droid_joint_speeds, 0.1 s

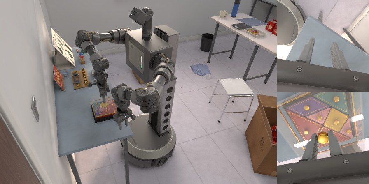R joints 106 -7 -111 105 -64 10 37, 412 30 114, -1 0 -100, -28 -96 0, 23. L joints 104 46 -119 132 -69 -6 94, 391 300 87, 0 0 -100, 98 19 0, 37. Torso joints 669. Base. Camera 742 1127 1096, -38 -68 -63, -87 49 0

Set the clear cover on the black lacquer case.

[-0.04, -0.01, -0.03, -0.04, 0.01, -0.03, -0.03, 1.00, 0.00, 0.00, 0.00, 0.01, 0.00, 0.00, 0.01, 0.66, 0.000, 0.000, 0.000, 0.00]
